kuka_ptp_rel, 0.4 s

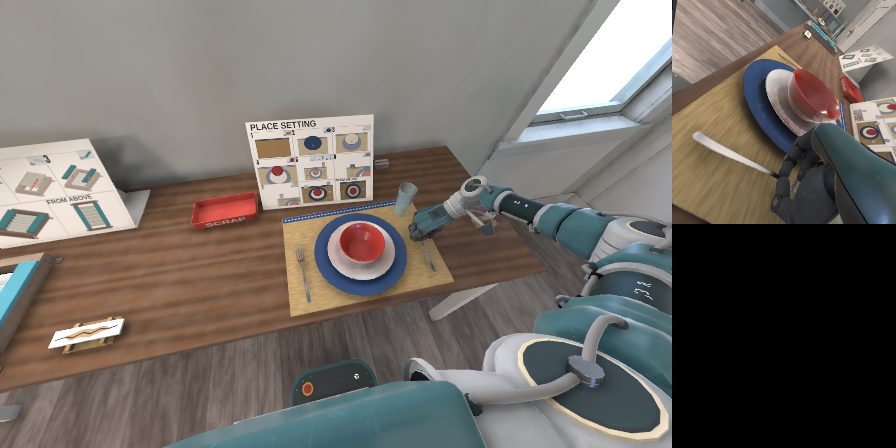R joints 53 70 -82 73 -48 65 72, 443 -365 31, 2 8 -100, 2 100 8, 0, tips 18 37 106, 20 51 108, 7 44 66, -10 42 59, -22 41 53. Torso joints 754. Base. Camera 124 -21 665, 56 -12 -82, -21 -98 0

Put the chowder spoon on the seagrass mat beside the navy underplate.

PTP_REL {A1 0.53, A2 0.74, A3 -0.96, A4 2.50, A5 -3.58, A6 -3.61, A7 3.90}
